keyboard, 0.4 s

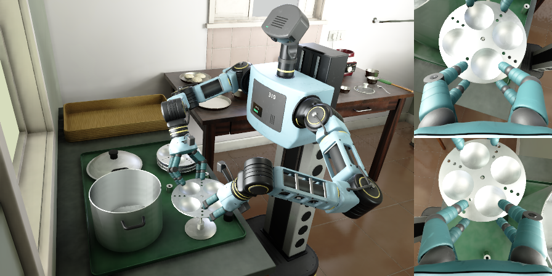R -27 619 847, 27 82 -50, -88 0 -48, 50, tips 19 -33 131, 19 33 131, -19 33 132, -19 -33 131. L 59 619 718, -34 82 46, 79 -1 61, 50, tips 19 33 131, 19 -33 131, -19 -33 131, -19 33 131. Base. Camera 767, 2 49 87, 100 -4 0

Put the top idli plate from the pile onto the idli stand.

R> middle 0 0 -1 L> x1
